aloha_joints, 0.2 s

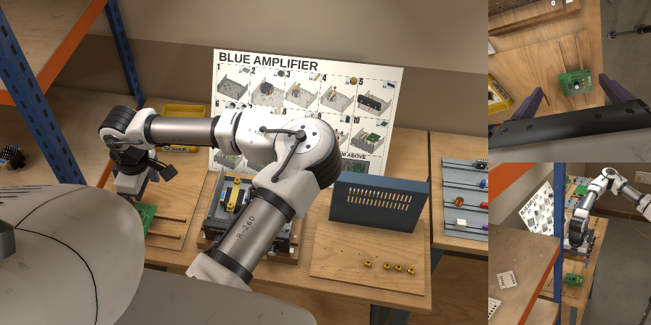R joints 33 106 -97 119 -80 76 -6, 621 188 98, 0 0 -100, -100 -1 0, 106. Torso joints 677. Base. Camera 75 -190 961, 61 17 -77, 21 -98 -4
[0.570, 1.843, -1.695, 2.081, -1.390, 1.331, -0.105, 0.97, 0.677, 0.000, 0.000, 0.000]

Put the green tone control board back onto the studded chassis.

[0.496, 1.832, -1.714, 2.070, -1.407, 1.318, -0.043, 0.97, 0.677, 0.000, 0.000, 0.000]
